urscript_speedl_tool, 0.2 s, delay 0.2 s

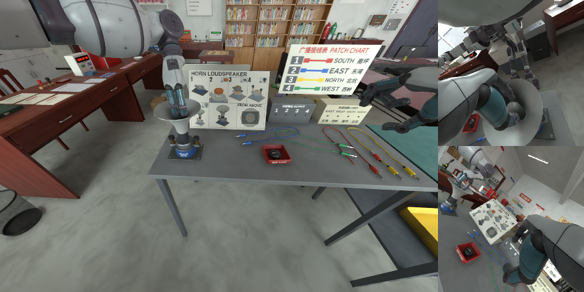R 423 198 353, -13 89 44, -47 -44 76, 38, tips 22 18 144, 22 98 145, 9 54 93. L -154 256 496, -1 100 0, -32 0 95, 34, tips 22 -30 153, 31 -84 154, 5 -85 154. Base. Camera 1273, 0 66 75, 100 0 0

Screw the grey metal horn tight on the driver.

speedl(in_tool([0.000, 0.000, 0.000, 0.00, 0.00, 0.00]), a=5) # right
rq_move(174) # right
set_thumb([0.000, 0.000, 0.000]) # right
set_index([0.000, 0.000, 0.000]) # right
set_middle([0.000, 0.000, 0.000]) # right
speedl(in_tool([-0.005, -0.004, 0.001, -0.02, 0.00, -2.03]), a=5) # left
rq_move(179) # left
set_thumb([-0.001, -0.005, 0.000]) # left
set_index([0.000, 0.000, 0.000]) # left
set_middle([0.000, 0.000, 0.000]) # left
set_base([0.000, 0.000, 0.00])
